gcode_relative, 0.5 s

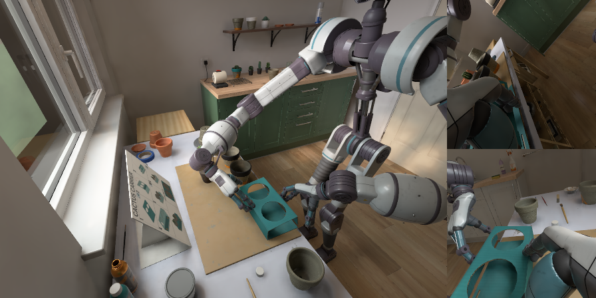R 599 51 83, -69 2 -72, 9 99 -6, 119, tips 21 -14 152, 30 131 153, 6 131 155. L 427 195 53, 34 1 -94, -5 100 -1, 119, tips 21 14 152, 30 -129 154, 6 -131 154. Base. Camera 886 656 760, -26 -80 -55, -94 34 -5

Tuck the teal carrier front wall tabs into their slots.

T1 M100 (middle) 0.4 0.4 -1.4
T2 G91 G1 X3.0 Y1.1 Z-6.3
T2 M100 (middle) 0.6 1.3 0.8
